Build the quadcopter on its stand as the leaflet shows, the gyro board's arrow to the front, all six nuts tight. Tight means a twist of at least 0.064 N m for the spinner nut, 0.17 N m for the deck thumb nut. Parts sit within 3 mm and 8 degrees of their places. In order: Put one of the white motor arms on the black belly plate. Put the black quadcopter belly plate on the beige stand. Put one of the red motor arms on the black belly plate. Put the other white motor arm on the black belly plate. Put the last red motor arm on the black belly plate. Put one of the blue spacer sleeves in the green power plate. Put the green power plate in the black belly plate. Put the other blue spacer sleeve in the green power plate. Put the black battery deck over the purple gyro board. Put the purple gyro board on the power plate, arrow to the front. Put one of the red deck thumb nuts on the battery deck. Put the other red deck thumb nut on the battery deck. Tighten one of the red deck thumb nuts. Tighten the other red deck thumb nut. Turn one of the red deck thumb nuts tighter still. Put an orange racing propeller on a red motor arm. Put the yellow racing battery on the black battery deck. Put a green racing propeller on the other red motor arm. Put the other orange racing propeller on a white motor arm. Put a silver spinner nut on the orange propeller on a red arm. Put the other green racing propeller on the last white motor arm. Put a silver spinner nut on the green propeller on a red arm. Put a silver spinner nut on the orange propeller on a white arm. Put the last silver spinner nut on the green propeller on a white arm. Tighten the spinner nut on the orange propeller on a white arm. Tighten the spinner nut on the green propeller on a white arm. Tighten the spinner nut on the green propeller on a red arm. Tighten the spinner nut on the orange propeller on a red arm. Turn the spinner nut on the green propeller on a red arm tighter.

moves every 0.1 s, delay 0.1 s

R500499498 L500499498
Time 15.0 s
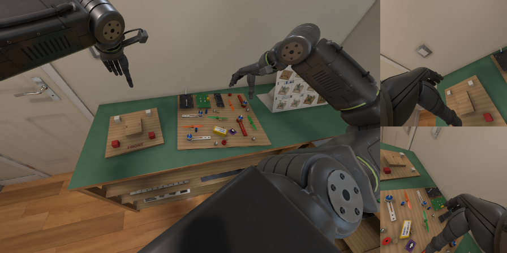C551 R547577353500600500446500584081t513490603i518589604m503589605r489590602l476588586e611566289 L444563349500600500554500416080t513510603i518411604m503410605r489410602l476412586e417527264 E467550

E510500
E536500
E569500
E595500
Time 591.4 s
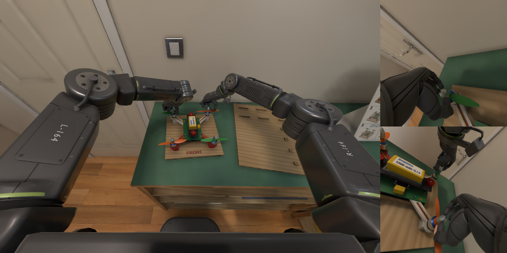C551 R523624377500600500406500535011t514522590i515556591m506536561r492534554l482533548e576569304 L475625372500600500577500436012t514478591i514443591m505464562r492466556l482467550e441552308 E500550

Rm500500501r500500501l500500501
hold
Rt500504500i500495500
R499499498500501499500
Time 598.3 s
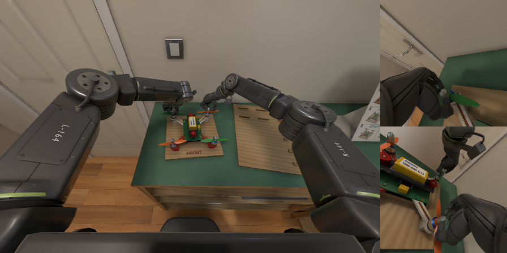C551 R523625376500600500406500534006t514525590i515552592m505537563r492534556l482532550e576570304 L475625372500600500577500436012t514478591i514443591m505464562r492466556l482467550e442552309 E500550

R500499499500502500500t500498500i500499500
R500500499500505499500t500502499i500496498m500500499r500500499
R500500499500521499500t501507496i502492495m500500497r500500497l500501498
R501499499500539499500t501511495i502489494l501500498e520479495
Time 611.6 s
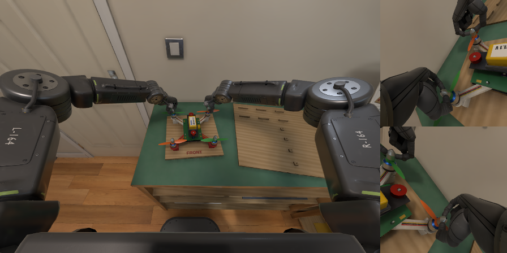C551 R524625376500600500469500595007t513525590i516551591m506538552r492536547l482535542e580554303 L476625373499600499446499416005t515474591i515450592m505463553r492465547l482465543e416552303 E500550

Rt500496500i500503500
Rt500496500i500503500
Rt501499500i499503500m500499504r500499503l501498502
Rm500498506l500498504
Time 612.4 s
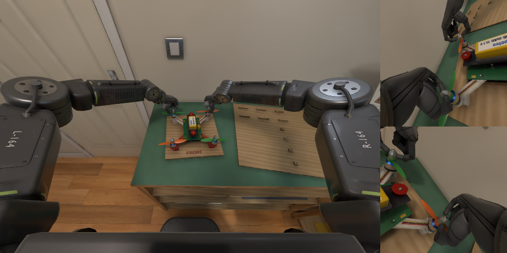C551 R524625376500600500466500594012t514522590i515557592m505536559r492534552l482533548e581554303 L476625373500600500435500424005t515474591i515450592m505463553r492465547l482465543e415553302 E500550

Rm500500502l500500501
Rl501500501
Rt500503500i500497500m500500501r500500502
Rt500505500i500495500r500500502
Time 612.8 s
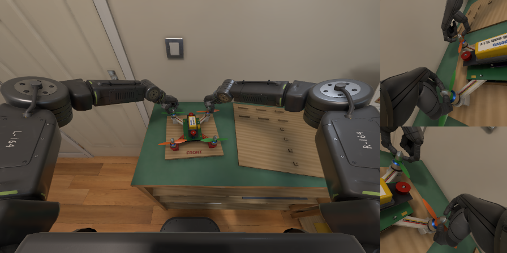C551 R524625376500600500461500592012t514522591i514557592m505536562r492534554l482532549e581555303 L475625373500600500435500424005t515474591i515450592m505463553r492465547l482465543e415553302 E500550

hold
Ri501495500
Rt500497499i501495500
Ri500497500
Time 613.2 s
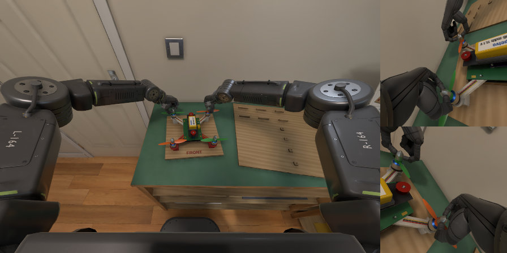C551 R524625376500600500461500592007t514524591i515551592m505536562r492534555l482533550e581555303 L475625373500600500435500424005t515474591i515450592m505463553r492465547l482465543e415553302 E500550

Rt501505497i501495497m500500499r500500499
Rt501512495i502490493m500500497r500500497l500500498
Rt502517493i503486490
Rm500500497
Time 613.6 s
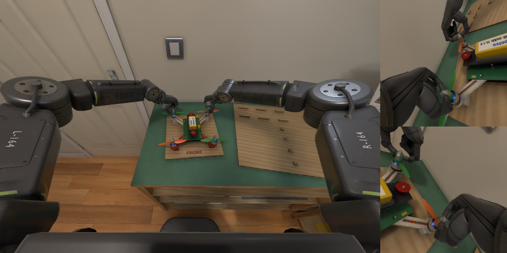C551 R524625376500600499461500592005t515526590i515550591m505537560r492534553l482533548e581555303 L475625373500600500435500424005t515474591i515450592m505463553r492465547l482465543e415553302 E500550

R500499498500502500500t502516493i503484491m500500497r500500498l501500498 L499499498500502500500
R500500498500511500500i503484490r500500498 L500500499500511500500
R500500498500522500500m500500497r500500498l501500498 L500500499500522500500
R500500498500529499500t502515492r500500498l500500498e486496505 L500500499500530500500
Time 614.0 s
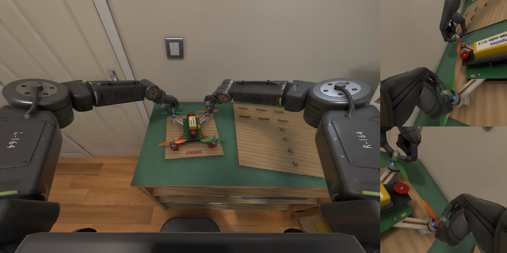C551 R524624376500600499471501596004t514526590i515550592m505537557r492534551l483533546e580554303 L476625373499600500427500432005t515474591i515450592m505463553r492465547l482465543e415557302 E500550

R500500498501530499500 L499500499500531500500
R500500498501522500500m500500498r500500498l500500498 L499500498500522499500
hold
R501500498 L499500498500504500500
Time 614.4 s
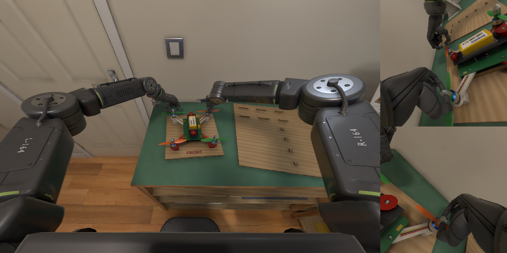C551 R524624376500600500499500600004t512527590i515550592m505537554r492533549l482533544e577553304 L476624373500600500411500455005t516474591i515450592m505463553r492465547l482465543e416563303 E500550

Rt505515492m500501499r500501499l500501499
hold
R501500498500503500500 L499500498500502500500
R501500498500512500500 L499500498500510500500
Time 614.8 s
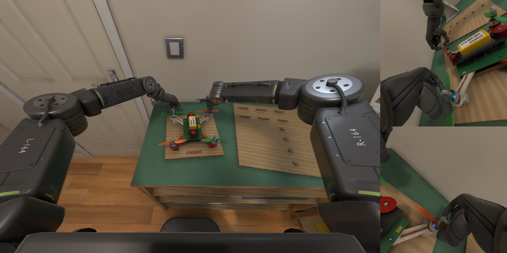C551 R524624376500600500501500600005t512527590i515550592m505538553r492534548l482534543e577553304 L476624373500600500409500458005t516474591i515450592m505463553r492465547l482465543e417564303 E500550

R501500498500520499500i503484490m500500499r499501499l500501500e484499505 L499500498500519500500
R501500498500519499500 L500500498500526500500
L500500498500527499500
R500500498 L500500498500520499500
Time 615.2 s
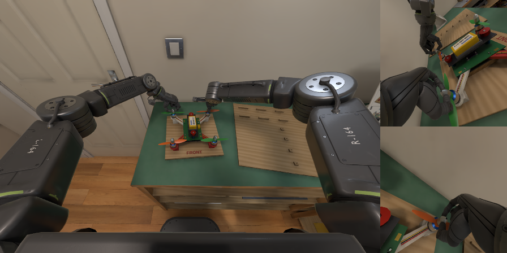C551 R524624376500600500519500598005t512527590i516550592m505537552r491535547l482534543e573552305 L476624373500600500402500481005t516474591i515450592m505463553r492465547l482465543e423567305 E500550

Rt506516491r500501499
hold
hold
hold
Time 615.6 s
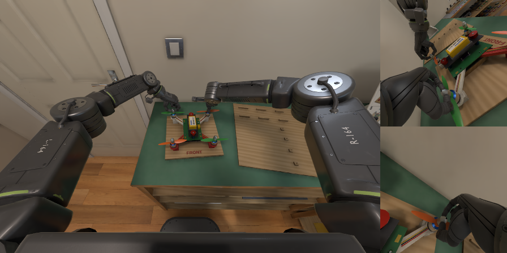C551 R524624376500600500520500598005t513527590i516550592m505537552r491536547l482535543e573552306 L476624373500600500401500490005t517474591i515450592m505463553r492465547l482465543e426568305 E500550

R500500498500508501500 Lt499488494i503514492r500499500
R500500498500515501500 L499500498500499501500t500496498i501505498
R500500498500514500500 Lt500501500i500499500r500501500
L499500498500498500500t500502500r500501500
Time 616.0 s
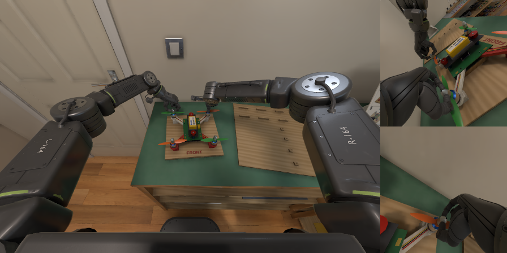C551 R524624376500600500531500595005t512527590i517550592m505537552r491536547l482535543e571553306 L476624373500600500401500489005t517474590i515449593m505463553r492464547l482465543e425568305 E500550

Lt500503500i500498500
Lt500503500i500498499
Lt499505500i499494499m500500502r500500501l500500501
Lt498502500i499494499m500501505l500501503
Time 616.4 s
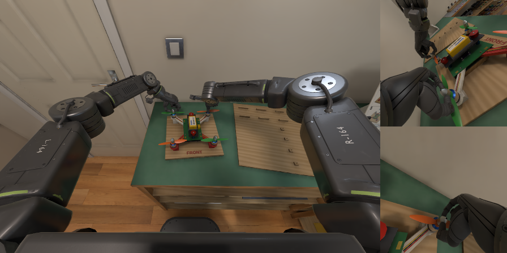C551 R524624376500600500533500594005t512527590i517550592m505537552r491536547l482535543e570553306 L476625373500600500401500488011t517478590i515446592m505463553r492465548l482465543e425568305 E500550

Li499497499m500500505r500501505
Rt508516491 Lm500500505r500501504l501501505
Li500501500m500500505
L501499498t499500500r500500502l500501503
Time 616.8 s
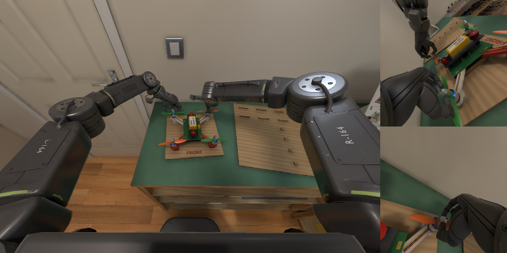C551 R524624376500600500533500594005t513527590i517551592m505537552r491536547l482535543e570553306 L476625373500600500401500488013t515478590i514442591m505463560r492466552l482467548e425568305 E500550

Lr500500502
L501499498m500500501l500500501
Lr500500502
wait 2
L500499498500481501500e485491497
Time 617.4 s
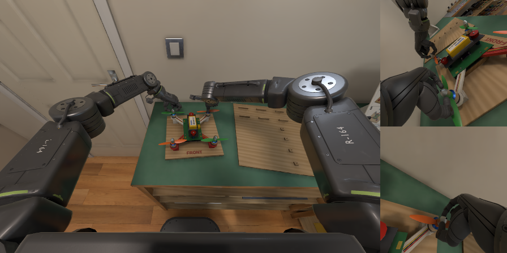C551 R524624376500600500533500594005t513527590i516551592m505537552r491536547l482535543e570553306 L476625373500600500401500488012t514478590i514443592m505463562r492466555l482467550e425568305 E500550

L500499498500462501500
L499499497501449501500
L500498496501445499500
L501498496501447498500
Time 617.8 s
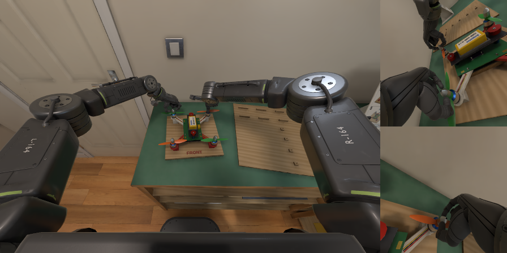C551 R524624376500600500533500594005t513527590i516551592m505537552r491536547l482535543e570553306 L476625373498600500415498447012t514478590i514443592m505463562r492466555l482467550e416559303 E500550

L501499496500449498500e509462502
L501499496500449499500e511481503
Rt508516490i502485490 L500498498501447499500
L500498500502457500500
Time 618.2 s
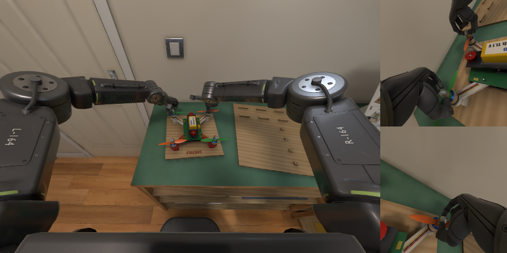C551 R524624376500600500533500594005t514527590i516551592m505537552r491536547l482535543e570553306 L476625372499600498469498405012t514478590i514443592m505463562r492466555l482467550e418550303 E500550

L500498500502474500500
hold
Rt496512494i503483490 Lt500499500i500501500
Rt495504500 Lt500495500i500505500
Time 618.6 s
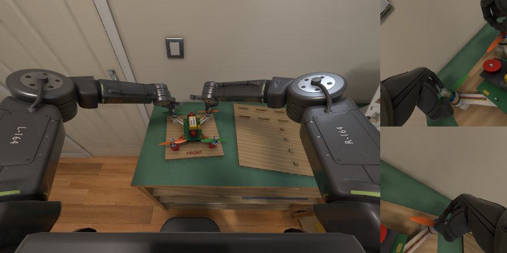C551 R524625376500600500534500594000t522539583i516546589m505537552r491536547l482535543e570553306 L476625372500600500491500400012t514478590i514443592m505463562r492466555l482467550e420550303 E500550

Rt495504501i503486493
Rt496505500i503485491 Li500505500
Ri503484490 L500499499i500505500
R500501496t496506497i504483489 Lt500502499i500502499
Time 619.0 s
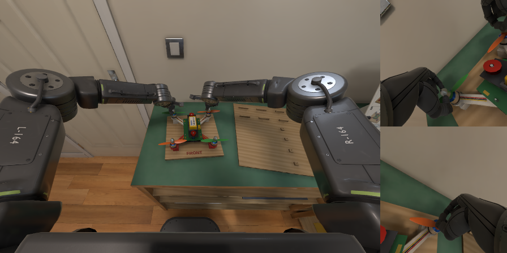C551 R524624376500600500534500594000t521540585i516546592m505537552r491536547l482535543e570553306 L476625372500600500491500400006t514474591i515447592m505463562r492466555l482467550e420550303 E500550

Rt496506497i504482489 Lt500496497i501506496m500500499r500500499l500500499
Lt501490494i502510493m500500497r500500497l500500498
Rt496506497i504482488 Lt502486494i503513493l501500498
R500501495500506500500t496507496 L501498498500508500500m500500497l501500498
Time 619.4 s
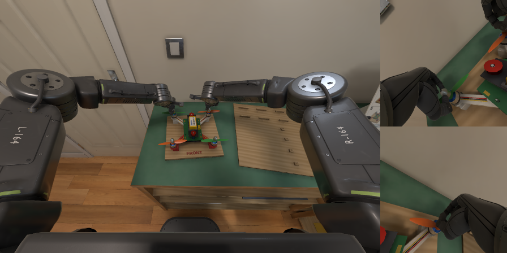C551 R524624376500600500534500594000t521541586i515546592m505537552r491536547l482535543e570553306 L476625372500600500491500400005t514474589i515449591m505463560r492466553l482467548e420550303 E500550

R500501495500513500500i504482487 L501498498500519500500t502486494i503514493m500500497r500500498l501500498
R500501495500514500500 L501499498500528500500t502485493i502515492r500500498
L501499498500532500500t501490495i502511494m500500497r500500498l500500498e492504497
L500499498501525500500t501488494i503513493r500500498l500500498
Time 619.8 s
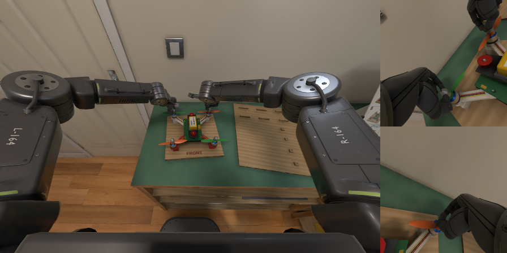C551 R524624376500600500546500589000t521541586i515546593m505537552r491536547l482535543e568553306 L476625372499600499464499407004t516473590i515449592m506463556r492467551l483467546e417551302 E500550

Lt500487493i503515491m500500498r500500498
Lt499490495i502512493m500500498r500499498l500500498
L500499498500501500500t499495498i502508496
Lm500499498r499499499l500499499
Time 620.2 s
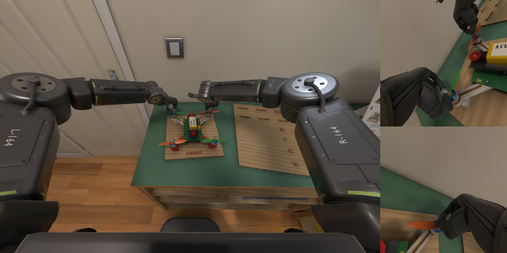C551 R524624376500600500547500589000t521541586i516546593m505537552r491536547l482535543e567553306 L476625372499600500453500412004t517473590i517449592m506463554r492466548l482467544e416551302 E500550

L501499497t498492496i499510494r499499499
Li501510494
Lt499494498i501508496r500499499l500499499
R500501496500503500500 Lt499496498i501506497
